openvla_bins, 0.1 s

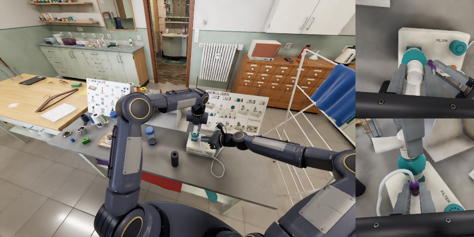R 153 123 725, -66 8 74, 59 -55 59, 14. L 109 62 711, 3 73 68, 96 16 -22, 28. Base. Head 14 43. Camera 707, 0 -73 -68

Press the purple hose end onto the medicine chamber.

128 127 127 128 128 128 0 128 128 128 128 128 128 0 128 128 128 128 128
